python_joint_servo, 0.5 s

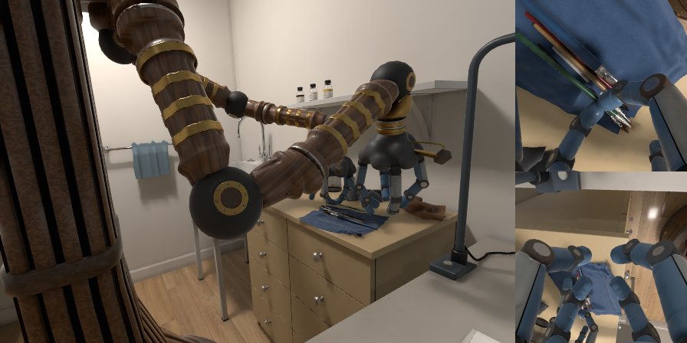R joints 85 24 -73 116 35 -108 -130, 575 -404 284, 21 14 -97, -69 72 -5, 40, tips 0 -30 179, 30 0 179, 0 30 178, -30 0 179. L joints 2 62 -91 66 64 -78 71, 674 -139 192, 0 0 -100, -100 -6 0, 0, tips 0 9 164, 133 0 169, 0 -9 164, -122 0 174. Torso joints 463. Base. Camera 0 -781 494, 48 86 -18, 86 -50 -7
right.servo_j([1.486, 0.413, -1.278, 2.026, 0.602, -1.880, -2.267])
right.gripper.move(0.040)
right.move_thumb(0.000, -0.030, 0.179)
right.move_index(0.030, 0.000, 0.179)
right.move_middle(0.000, 0.030, 0.178)
right.move_ring(-0.030, 0.000, 0.179)
left.servo_j([0.042, 1.085, -1.589, 1.156, 1.123, -1.366, 1.231])
left.gripper.move(0.000)
left.move_thumb(0.000, 0.009, 0.164)
left.move_index(0.133, 0.000, 0.169)
left.move_middle(0.000, -0.009, 0.164)
left.move_ring(-0.122, 0.000, 0.174)
torso.move(0.463)
base.move(0.000, 0.000, 0.000)

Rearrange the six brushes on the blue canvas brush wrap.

right.move_ring(-0.030, 0.000, 0.178)
left.servo_j([0.002, 1.062, -1.581, 1.104, 1.107, -1.337, 1.224])
left.move_thumb(0.000, 0.005, 0.160)
left.move_index(0.133, 0.000, 0.168)
left.move_middle(0.000, -0.003, 0.159)
